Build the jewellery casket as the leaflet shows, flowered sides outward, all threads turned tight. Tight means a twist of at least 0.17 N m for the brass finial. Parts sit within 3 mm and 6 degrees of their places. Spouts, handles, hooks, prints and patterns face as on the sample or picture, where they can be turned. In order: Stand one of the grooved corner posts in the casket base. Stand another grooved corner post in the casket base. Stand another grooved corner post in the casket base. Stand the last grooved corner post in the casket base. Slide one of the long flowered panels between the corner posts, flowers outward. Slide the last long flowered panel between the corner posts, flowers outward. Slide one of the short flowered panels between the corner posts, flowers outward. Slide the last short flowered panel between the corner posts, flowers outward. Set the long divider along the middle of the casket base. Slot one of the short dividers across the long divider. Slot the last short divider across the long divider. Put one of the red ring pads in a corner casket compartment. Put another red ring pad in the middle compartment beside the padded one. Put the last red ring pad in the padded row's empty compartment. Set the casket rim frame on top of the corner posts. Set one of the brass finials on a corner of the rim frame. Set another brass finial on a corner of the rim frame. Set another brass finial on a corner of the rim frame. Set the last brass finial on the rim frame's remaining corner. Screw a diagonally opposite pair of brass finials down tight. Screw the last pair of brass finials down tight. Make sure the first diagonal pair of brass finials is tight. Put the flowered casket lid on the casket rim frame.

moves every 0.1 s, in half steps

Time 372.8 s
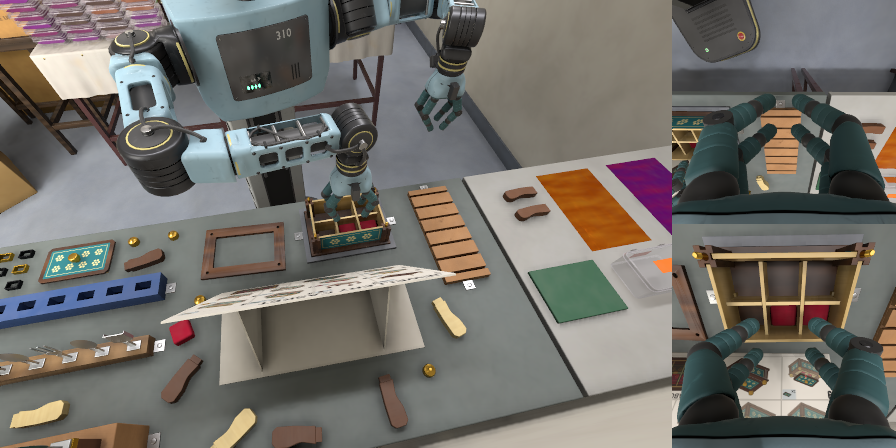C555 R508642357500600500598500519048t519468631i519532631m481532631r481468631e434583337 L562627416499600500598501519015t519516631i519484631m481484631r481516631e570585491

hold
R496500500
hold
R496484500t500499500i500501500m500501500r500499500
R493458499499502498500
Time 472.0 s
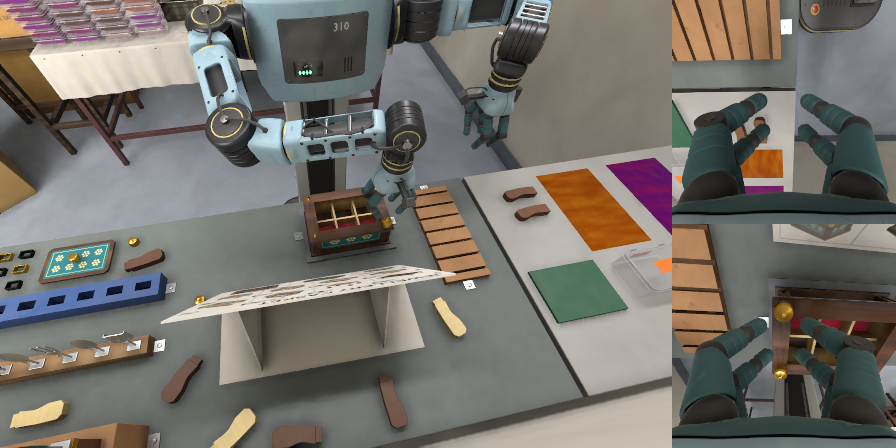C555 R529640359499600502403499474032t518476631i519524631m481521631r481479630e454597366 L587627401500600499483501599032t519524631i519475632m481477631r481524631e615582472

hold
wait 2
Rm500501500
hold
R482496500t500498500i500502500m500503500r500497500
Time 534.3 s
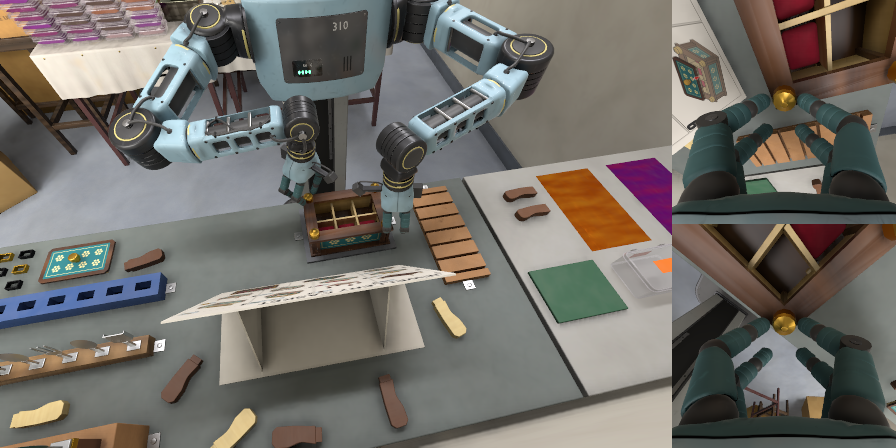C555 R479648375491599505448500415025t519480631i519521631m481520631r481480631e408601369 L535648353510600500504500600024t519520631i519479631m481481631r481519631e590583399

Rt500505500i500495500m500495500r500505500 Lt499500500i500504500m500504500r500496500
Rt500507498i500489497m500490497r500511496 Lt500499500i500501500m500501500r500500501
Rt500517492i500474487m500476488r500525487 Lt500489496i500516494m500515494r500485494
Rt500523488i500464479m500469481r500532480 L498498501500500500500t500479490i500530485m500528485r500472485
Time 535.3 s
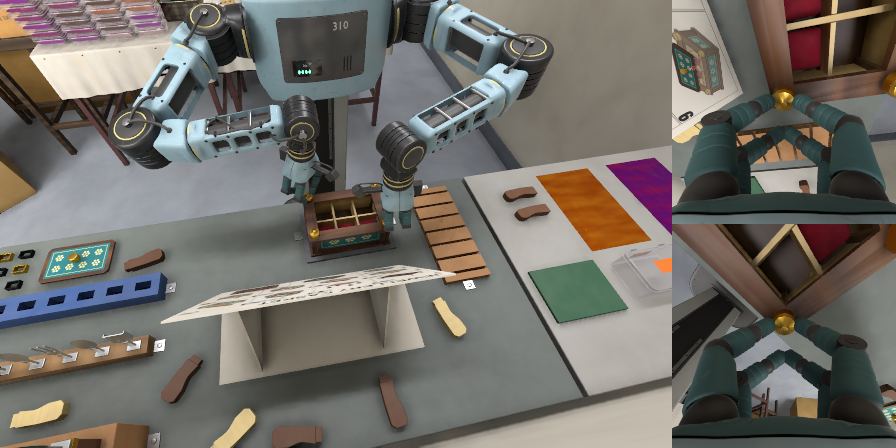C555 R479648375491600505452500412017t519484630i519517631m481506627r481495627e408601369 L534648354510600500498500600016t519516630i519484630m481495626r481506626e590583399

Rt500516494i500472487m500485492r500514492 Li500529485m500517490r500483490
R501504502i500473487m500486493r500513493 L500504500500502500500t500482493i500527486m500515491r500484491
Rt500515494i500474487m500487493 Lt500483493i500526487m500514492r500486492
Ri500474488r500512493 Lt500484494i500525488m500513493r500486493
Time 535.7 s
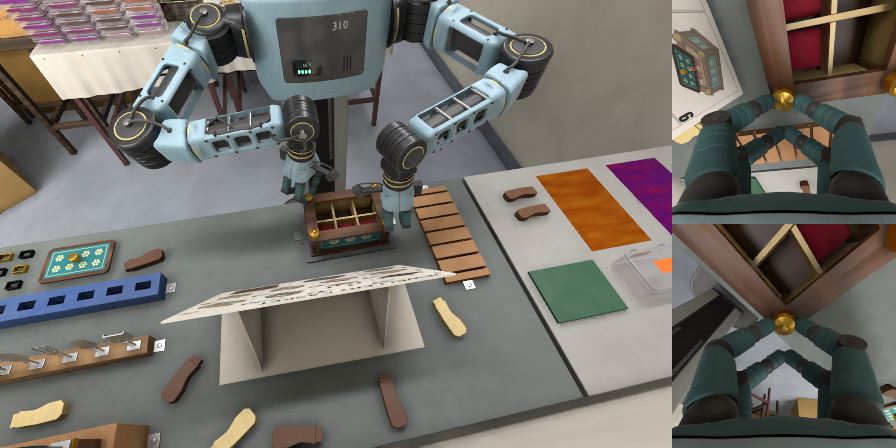C555 R479648375491600504451500413017t519484630i519518631m481506627r481495627e408601369 L534648354509600500498500600016t519516630i519484630m481495627r481506627e590583399

Rt500514495i500475489m500488494r500511494 Lt500485494i499524489m500512493r500487493
Rt500517493i500471485m500484491r500515491 Lt500482492i499528485m500516490r500483490
R499504503500502500500t500524488i500461476m500475483r500525483 L500506500499502498500t500475488i499536478m500524483r500475483
R499506503500506500500t500525487i500460474m500474481r500526481 L500506500499506498500t500475487i499537476m500525482r500474482
R502506504500516500500m500474481 L499506498499516498500t500475487
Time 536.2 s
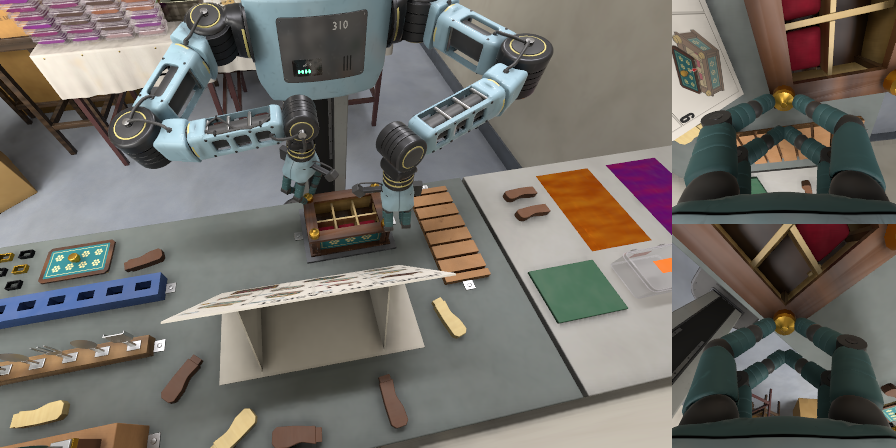C555 R479648375492600504449499414016t519485629i519517631m481506627r481496626e408601369 L534648354510600499501500600016t519515629i519484630m481496627r481505627e590583399

R502506504503528501500 L498506496500528500500
R503506505503540501500 L499506494500540500500i499538476
R504506507503548501500e500504500 L499506494500548500500i499538476
R505506506500554500500 L498506492499554498500
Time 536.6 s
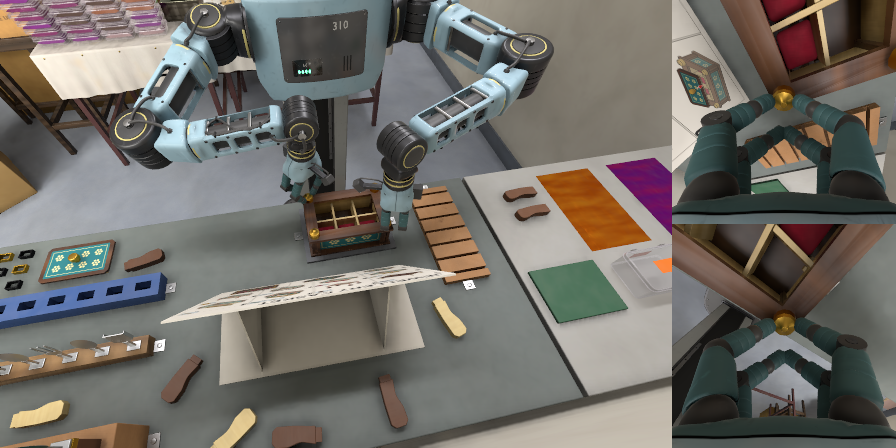C555 R480648376493600506431500428016t519485629i519517631m481506627r481496626e408602369 L534648353509600497523501597015t519515629i519484630m481496627r481505627e590583399

R505506506500552500500 L496506493499554498500e499496498
R503506505503538501500 L497506495501538497500e498494496
R502506504503522501500
L500508500501508497500
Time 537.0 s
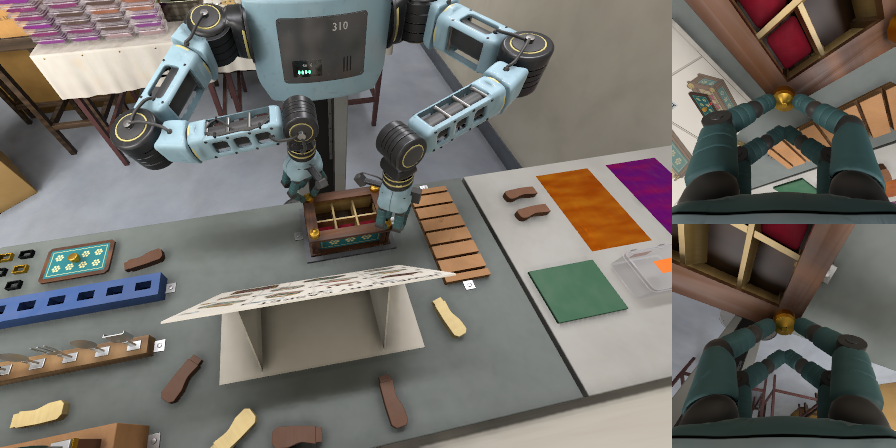C555 R481648376495600507418500443016t518485629i519517630m481506627r481496626e408602369 L534648352509600496542500591015t519516629i519485630m481496627r481505627e590582399

hold
Lt499477489i499535478m500523484r500476484
Lt499480492i499530483m500519488r500481488
R499504503503500501500t500513495i500478490m500486492r500514492 L503506501500500500500t500490497i500516494m500510495r500490495
R498502501503496501500t501500500i500501500m500499500r500499500 L503504501500496500500t500499500i500500501m500501500r500499500
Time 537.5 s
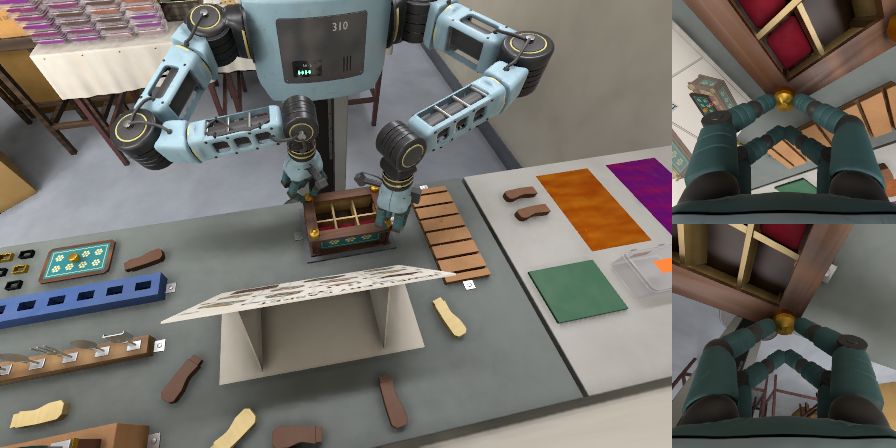C555 R481648376494600508418500443017t518484629i519517630m481506627r481495627e408602369 L534648352508600495542501591016t519517630i519484630m481495627r481506627e590582399

R498500501500494500500t500498500i500502500m500502500r500498500 L503502501499494498500t500501499i500498500m500498500r500502500
R499500503500496500500t500496500i500504500m500504500r500496500 Lt500503500i500496500m500496500r500504500
Rt500494500i500505500m500510501r500490501 Lt500505500i500494500m500490501r500509501
Rt500493501i500505500m500512502r500488503 Lt499507501i500493501m500488503r500512503
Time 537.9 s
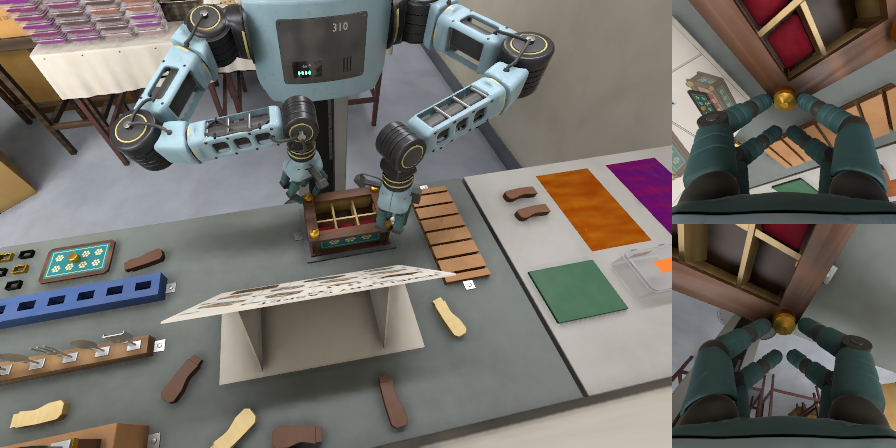C555 R480648376494600508419500441027t518479630i519522631m481512628r481488628e408602369 L534648352509599495540501592026t519521630i519479630m481488628r481512628e590582399

Rt500496501i500502500m500511503r500488503 Lt499507501i500496501m500488503r500511503
Rt500499501m500508502r500491502 Lt499502500m500491502r500508502
R497498499500480500500m500505502r500494502 L500498504500496500500t500499500r500505501
R493500495500444500500 L500498504500486500500m500496501
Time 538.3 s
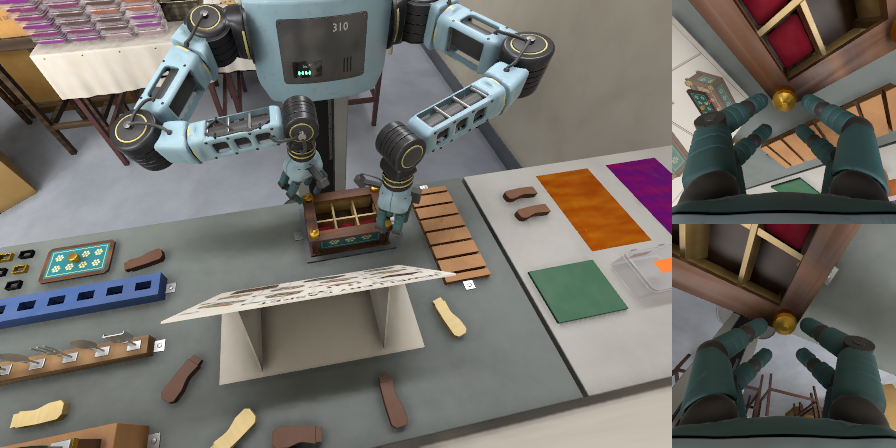C555 R480648376494600507423500436031t518476631i519524631m481522631r481478631e408602369 L534648352509599496539500592032t518525631i519476631m481478630r481522631e590582399

R491500491500412500500m500502501 L502498504500478500500r500502501
R490500489500394500500 L503500505500474500500
R493500490500408500500t500505500i500496500m500495500r500505500 L501500506500478500500t500496500i500505500m500504500r500496500
R497500495500442500500 Lm500505500r500495500
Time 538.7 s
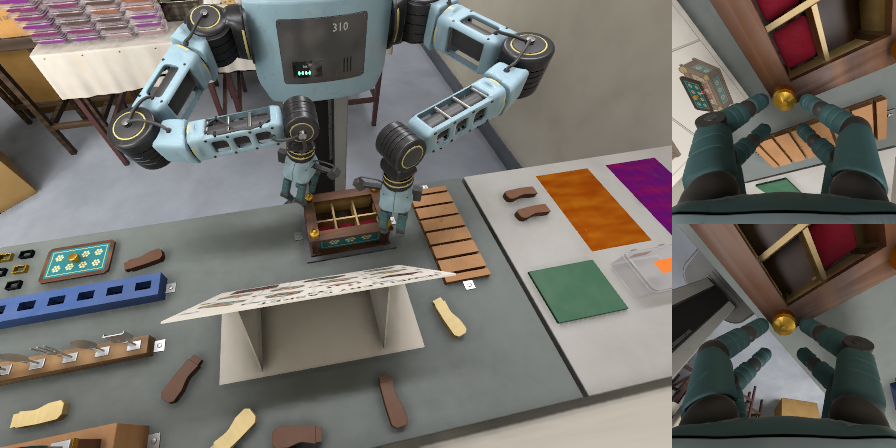C555 R479648374491600503468500405027t518479631i519522631m481521631r481479631e408601368 L534648352510599497526500596028t519522631i519478631m481478631r481521631e590582399

R499500498i500496500m500495500r500505500 Lt500496500i500505500r500495500
Rt500505500i500496500m500496500r500504500 Lt500496500i500505500m500505500r500495500
Ri500496500r500503500 Lt500496500
R501500502498500501500t500504499i500494499m500493498r500507498 Lt500501500i500502499m500501500r500499500
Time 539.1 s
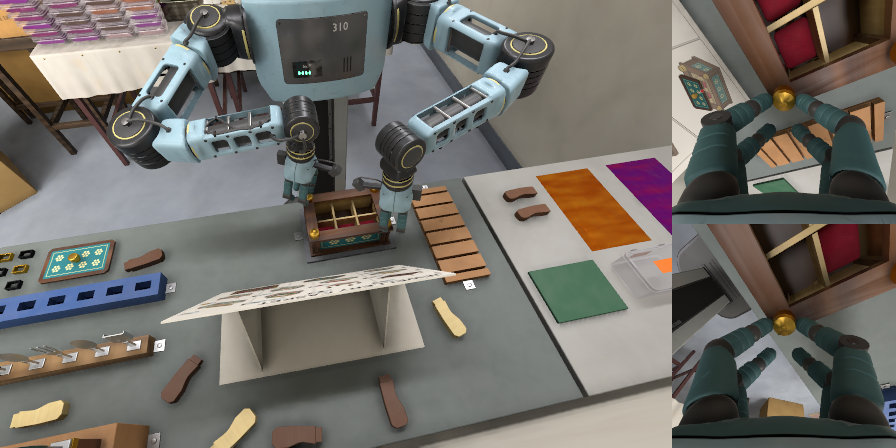C555 R479648374491600503474500403021t518482631i519520631m481516631r481484631e408600368 L534648353510599497525500597021t519519631i519481632m481484631r481516631e590582399

Rt500514494i500478491m500479490r500521490 Lt500491497i500517493m500514494r500485494
Rt500522489i500467482m500469482r500531482 Lt500481491i500531484m500527485r500472485
Rt500519491i500471485m500478487r500522487 Lt500477489i500536479m500532481r500468480
Rt500515493i500475488m500486492r500514492 Lt500479490i500533481m500521487r500479486
R498500501t500514495i500477490m500488494r500512494 Lt500480491i500532482m500520488r500480488
Rt500513494i500478490m500489494r500511494 Lt500481492i500531483m500519489r500481488
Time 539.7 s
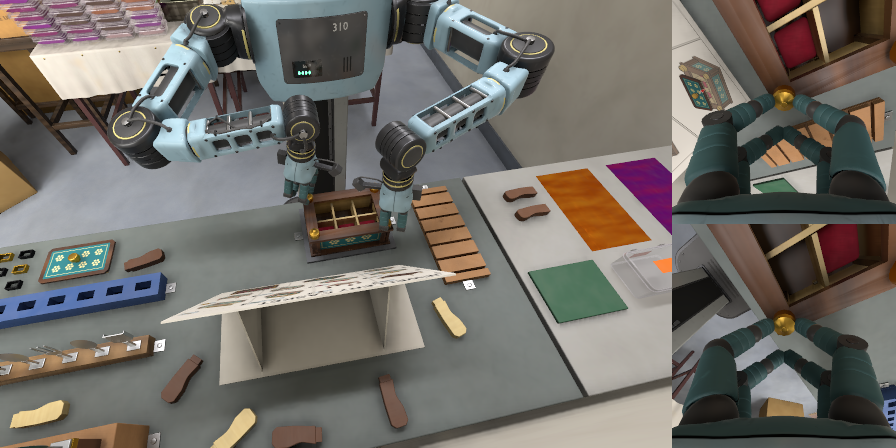C555 R479648374490600502474500403017t518484630i519517630m481505627r481494627e408600368 L534648353510599497525500597016t519516629i519484630m481494626r481505627e590582399

L498502501t500482493i500531484m500518490r500482489
R499502503500502500500t500513495i500479491m500490495r500510495 L498504501500502500500i500530484r500482490
Ri500478490m500489494r500511494 Lm500517491r500483490
Rt500515494i500476489m500487493r500513493 Lt500483493i500529486
Li500528486m500516491r500484491
Lt500484494i500527487m500515492r500485492
Rt500522489i500466480m500478485r500523485 Lt500477489i500536478m500524484r500476484
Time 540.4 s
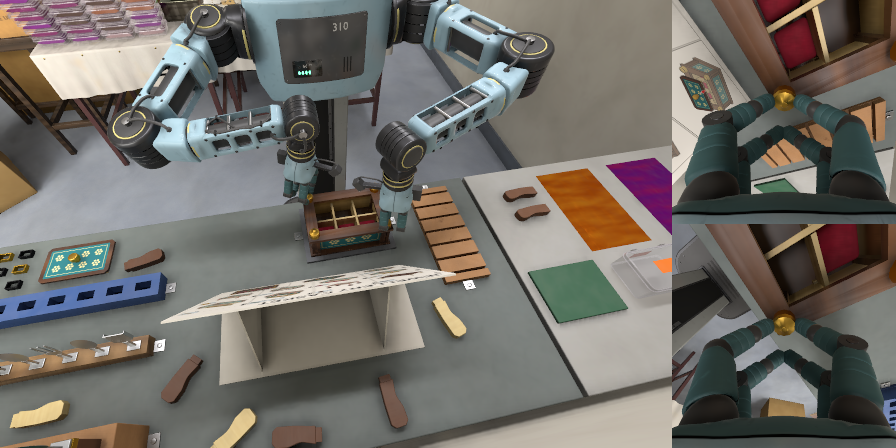C555 R479648374491600502473499404017t518484630i519517630m481505627r481494627e408600368 L534648352509600497526500597016t519517630i519484631m481495627r481505627e590582399

R499504503500504500500t500524487i500463477m500475482r500525482 L501506502500502500500t500475488i500538476m500526482r500474481
R499504503500510500500t500525487i500462476m500473481r500527481 L500506500500510500500i500539475m500526481r500473480
R500504504502522499500 L499506498500522500500
R501504506503534501500 L498506496500534500500
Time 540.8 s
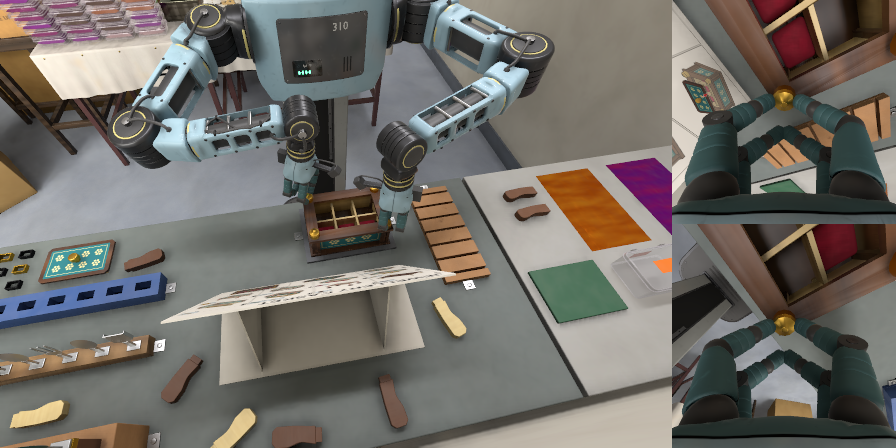C555 R479648374491600503466500406016t518485629i519517630m481505626r481495627e408601369 L534648352509600496533501594016t519516629i519484630m481495627r481505627e590582399

R502506508503544501500e500502500 L496506496499546498500
R504506507501552502500t501524488 L496506496499552498500
R504506507500556500500 L496506496501556497500
R502506508501548502500 L497506495501548497500
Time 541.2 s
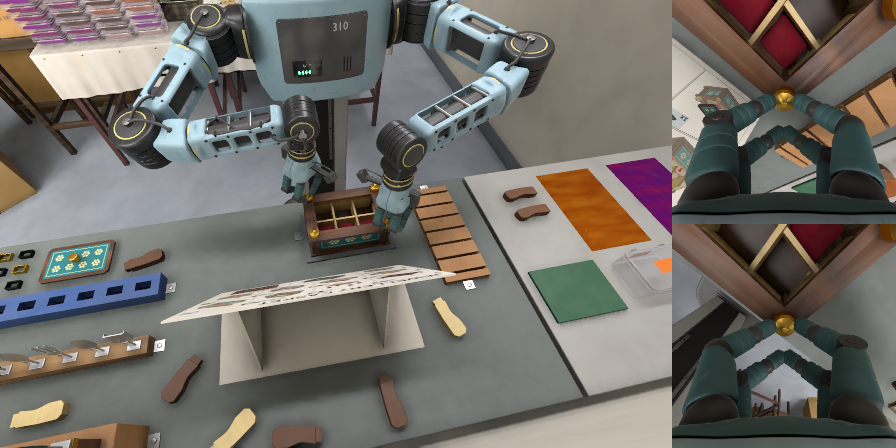C555 R480648375493600505440500420015t518485629i519517630m481505627r481495627e408601368 L533648351507600494559501581015t519516629i519485630m481495627r481505627e590582400

Rt501522490i500463477m500475483r500525483 L498508496
Rt501519492i500469482m500480487r500520487 L499508498499514498500t499480491i500532481m500521486r500478486
R499508503t501515495i499474488m500485492r500515492 Lt499482493i500529485m500518490r500482489
Rt501511497i499480492m500490495r500510495 Lt499486495i500523489m500512493r500487493
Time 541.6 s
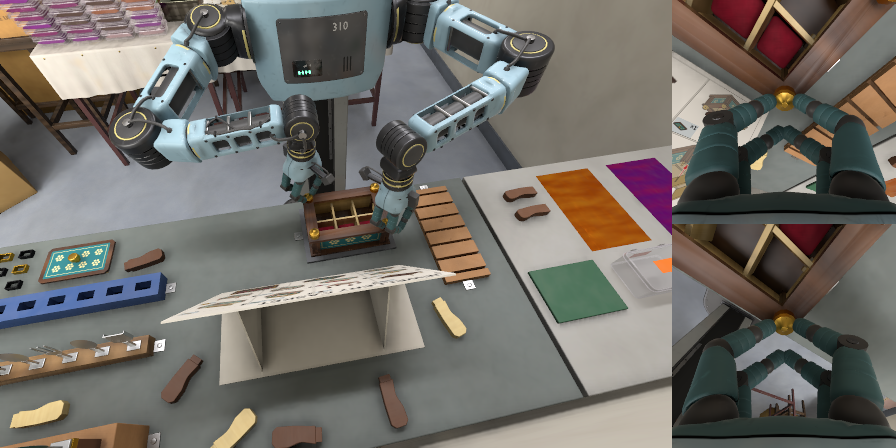C555 R480648376493600506434499425016t518484630i519516630m481506627r481494627e408601369 L533648351507600493566501575015t519516630i519485630m481494627r481505627e590582399

Rt501507498i499486495m500495498r500504498 Lt499490497i500517493m500507497r500492496
Rt501504500i499492498m500499500r500501500 L503508501t499494498i500511496m500503498r500496498
R499504503503498501500t500502500i500497500r500501500 L503506501499498498500t500498499i500504499m500501499r500499499
R498502501503496501500t500499500i500501500m500500499r500500499 L503504501499494498500t500501500i500499500m500499500r500501500
Rt500498499i500502499m500502499r500498499 L503502501t500503500i500498500m500498500r500503500
R499502503500498500500t500495500i500504500m500504500r500496500 Lt500504500i500496500m500496500r500504500
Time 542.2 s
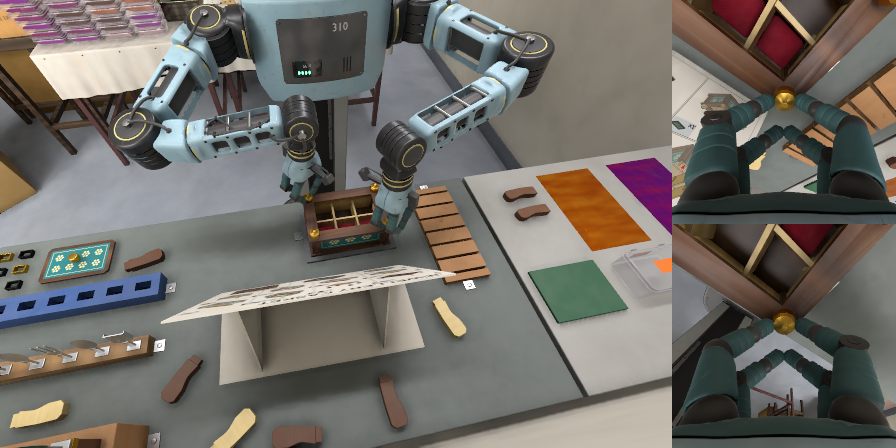C555 R480648376493600506435500424020t518483630i519519630m481507627r481492627e408601369 L533648351507600493564500577020t519518630i519483630m481492628r481507628e590582399

R499502503t500493500i500506500m500511502r500489502 Lt500507501i500494500m500489502r500512502
Rt500493501i500507501m500513503r500488503 Lt499507502i500494501m500488503r500513503
Rt501497501i500503501m500511503r500489503 Lt499503501m500489503r500511503
R499500503500496500500i500500501m500508502r500493502 L500498504500492500500t500499501i500498501m500493502r500507502
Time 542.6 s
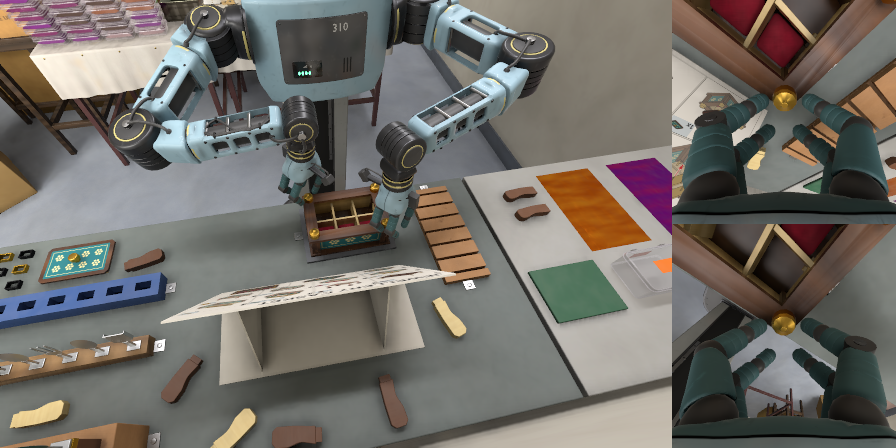C555 R480648376493600506435500424033t518475630i519525630m481519630r481481630e408602369 L533648351508599493564500577033t519526631i519477631m481481630r481519630e590582400

R498500501500480500500r500496501 L504498507500452500500t500498500
R496498497500462500500t500501500 L507500514500404500500
R496498496500448500500r500498500 L505500520500370500500m500498500r500502500
R497498495500444500500t500504500i500495500m500496500r500504500 L504500521500364500500t500494500i500506500m500505500r500495500
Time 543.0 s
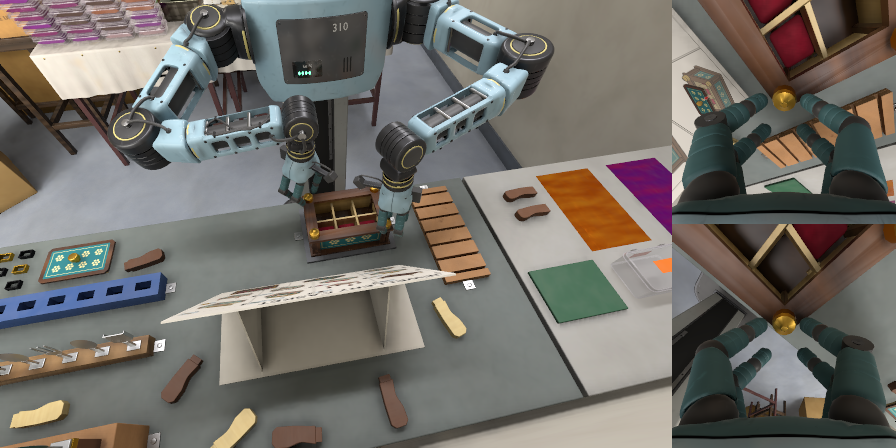C555 R479648375492600505450500414031t519476631i519523631m481523631r481478631e408601369 L534648352510599497525500597032t519524631i519476632m481478631r481523631e590582399

R498500496500460500500t500504500 L500500518500402500500m500505500e499498498
Rt500504500i500495500m500496500 L498500510500448500500t500494500i500506500e500496500
Rt500504500i500495500m500496500r500504500 L500500504t500499499i500502499m500501499r500499499
R500500500498498501500t500504500i500501500m500496500 Lt500489496i500517493m500515494r500485494
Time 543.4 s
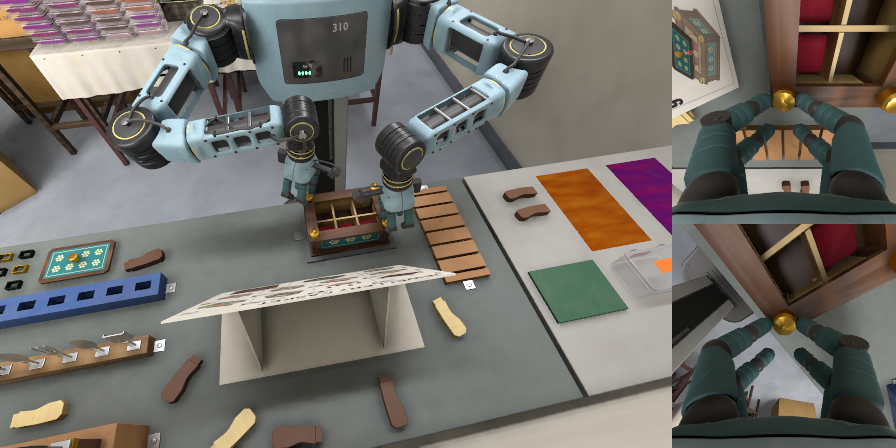C555 R479648374491600504466500406022t519481631i519520631m481518631r481482631e408600368 L534648354510599502482500598022t519519631i519481632m481482631r481518631e589582399

Rt500504499i500491497m500493498r500507498 Lt500480490i500531484m500528485r500472485
Rt500514494i500475489m500478490r500522490 Lt500474486i500537477m500534479r500466479
R499500503500500500500t500523488i500463479m500468480r500533480 Lt500476488i500535479m500522486r500478486
Ri500465480m500474483r500526483 Lt500477490m500521488
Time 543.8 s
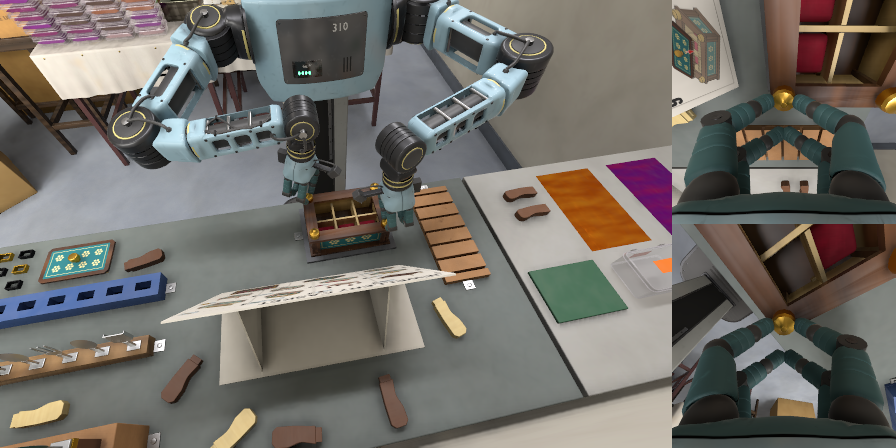C555 R479648374491600503466499406017t519484630i519517630m481505626r481495626e408600368 L534648355510599502482500598016t519515629i519483630m481495625r481505626e589582399

Rt500521491i500467482m500480488r500520488 Lt500478490r500479487
Rt500519492i500468483m500481489r500519489
Rm500482490 Lt500479491i500534481m500519488r500480488
Rt500518493i500469484r500518490 Lt500480491i500532482m500518489r500481489
R501504502500502500500t500517493i500470485m500484491r500516491 Lt500481492i500531484m500517490r500482490
Rt500516494i500471486m500485492r500515492 L500504500500502500500t500482492i500530484m500516490r500483490
Rt500515494i500473487m500486492r500514492 Lt500482493i500529485m500515491r500484491
